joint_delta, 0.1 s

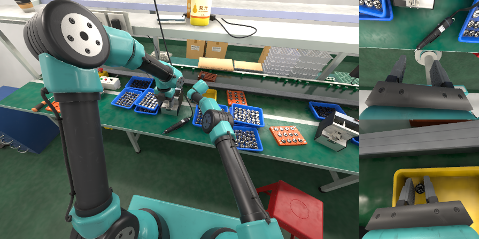R joints -16 92 31 -56 25 -134, 963 44 31, 70 9 -70, 12 -99 0, 24. L joints -12 32 110 -28 46 24, 587 199 212, 0 0 -100, -15 -99 0, 56. Camera 46 15 747, 63 13 -76, 20 -98 0

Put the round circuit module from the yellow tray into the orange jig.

R499496505498500503497 L500502503498496493500
